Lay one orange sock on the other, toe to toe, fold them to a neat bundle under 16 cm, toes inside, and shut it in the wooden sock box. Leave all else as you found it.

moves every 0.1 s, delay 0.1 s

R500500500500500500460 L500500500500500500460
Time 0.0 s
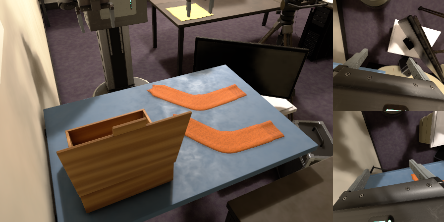C541 R428610507500600500592500540110e393552560 L537621575500600500592500540110e537550638

R503501502500496500460 L501501497500507500460
R507503506500489500460e495495503 L502502492499518499460
R512506509500482500460e492491506 L503503486499528498460
R514507511499477500460e492492506 L504503484498534497460
R516508513499475499500e495494503 L505503482498537497473
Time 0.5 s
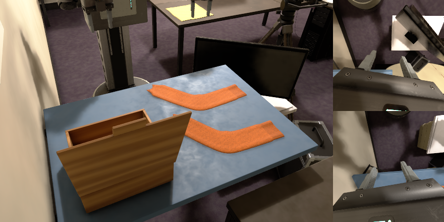C541 R431612510500600500583500555059e391550561 L538622571501600499599499513060e536549636

R517508514500473499500 L505503482498538497500
R517508513500473500500 L505504481498538497500e496504488
R518508514500472500500 L504504481498539497500e499506488
R518508514499473499500 L505504481498539497500e501509488
R518508514499473499500e501501499 L505503482498539497500e500507489
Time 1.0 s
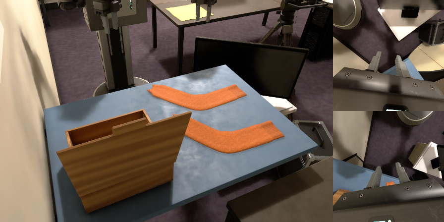C541 R441617517501600499544501590040e391548563 L541624560504600493582493443040e533551629

R517509514500473499500 L504504482499539497500e500509488
R517509513500472500500 L504503481498539497500e501510487
R517509513500472500500 L504505481499538497500e499509487
R518508514499473500500 L505504482499538495500e497508487
R518508514499473500500 L505503482499538493500e496507486
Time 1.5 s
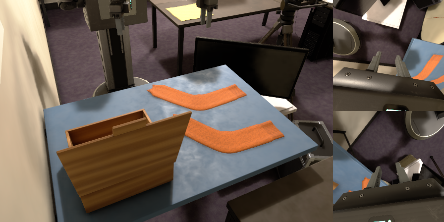C541 R450621524501600499498501600040e394549565 L543627551503599489528489405040e532555622

R517509514499473500500 L504503481499539493500e496509487
R517509513499473500500 L504504481499538493500e497509487
R518509513499473499500 L505504482499538493500e496508488
R518508514499473499500 L505504481499538493500e496508488
R517508514499473500500 L505503481499538493500e496509488
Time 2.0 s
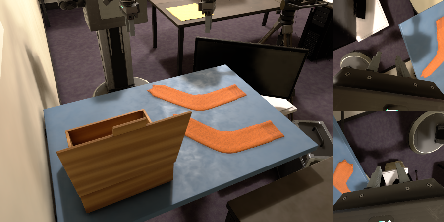C541 R459626531502600498452503587040e399549568 L545628542506599484461488409040e530560616

R517508513499473500500e511503503 L504503481499538493500e498511487
R517509513500474500500e511507500 L504504482499539493500e498512487
R516508512500476500500e510506499 L504504483499536493500e497512488
R513506510499480500500 L503503484499532494500e497510489
R509504507499486500500 L502501489499522496500
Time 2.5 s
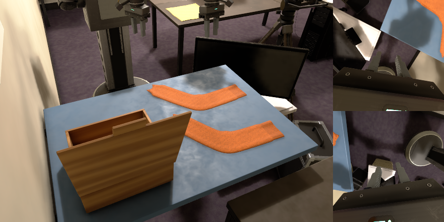C541 R466630536503600498421503562040e403550569 L547630533506598480417494445040e528564611

R504502504 L501500495500511498500
hold
hold
hold
hold
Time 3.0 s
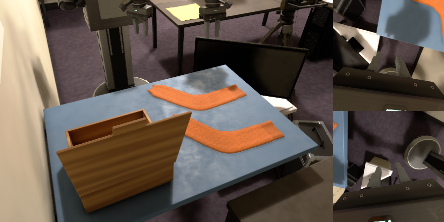C541 R468630538503600498416504554040e405551570 L548630531505598479409496458040e527566608

R500500501 B505500500
B513500499
B523500498
B532500498
B541500497
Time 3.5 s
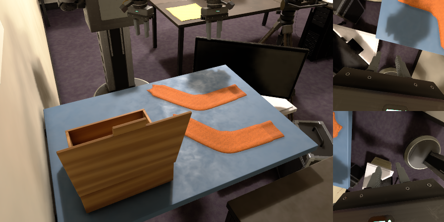C541 R471630530503600497416504555040e408551562 L550630523506598479409496459040e531566600

B548500497
B555500496
B561500496
B566500495
B570500495
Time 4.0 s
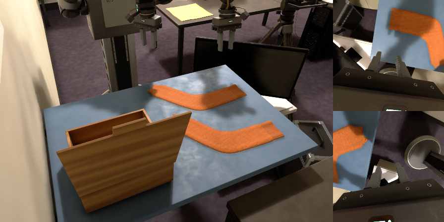C541 R479630506503600497417504556040e416551542 L559630498505598479409496459040e539566579

B572500495
B574500495
B574499495
B573499495
B571500496
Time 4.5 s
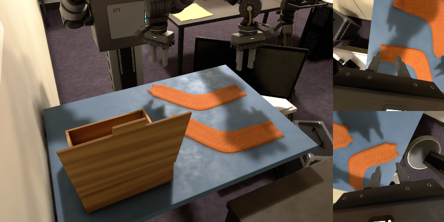C541 R491630470503600498418504557040e428551507 L571630461505598479408496461040e552566543

B567500497
B561500496
B555500496
B549500497
B542500497
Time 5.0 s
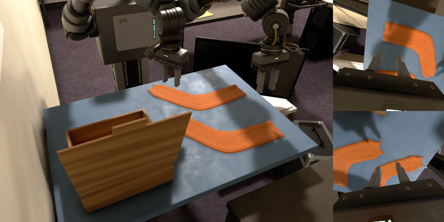C541 R501631440503600498419504558040e439551477 L581631429504598479407496462040e563566510

B534500497
B524500498
B515500499
hold
hold
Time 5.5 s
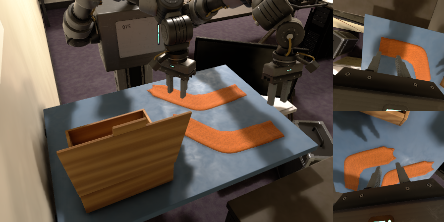C541 R505631426503600498419504559040e444551462 L585631415504598479407496463040e568566494

hold
hold
hold
hold
hold
